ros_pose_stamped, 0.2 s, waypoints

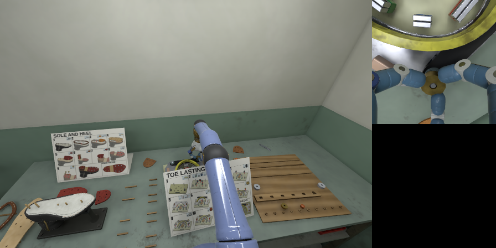R 696 -54 77, -2 1 -100, 98 19 -2, 24, tips 0 -20 131, 20 3 132, -14 14 132. Base. Camera 27 137 807, 82 -14 -56, -16 -99 0
pose: {position: {x: 0.6965, y: -0.0537, z: 0.0770}, orientation: {x: -0.635, y: -0.773, z: 0.005, w: 0.011}}
gripper: {position: 0.0236}
thumb: {thumb_x: 0.0000, thumb_y: -0.0197, thumb_z: 0.1311}
index: {index_x: 0.0196, index_y: 0.0028, index_z: 0.1316}
middle: {middle_x: -0.0140, middle_y: 0.0141, middle_z: 0.1318}
base: {forward: 0.0000, left: 0.0000, turn_left: 0.000}

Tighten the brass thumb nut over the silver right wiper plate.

pose: {position: {x: 0.6967, y: -0.0544, z: 0.0767}, orientation: {x: -0.641, y: -0.768, z: 0.005, w: 0.012}}
gripper: {position: 0.0085}
thumb: {thumb_x: 0.0000, thumb_y: -0.0207, thumb_z: 0.1311}
index: {index_x: 0.0206, index_y: 0.0028, index_z: 0.1316}
middle: {middle_x: -0.0130, middle_y: 0.0141, middle_z: 0.1318}
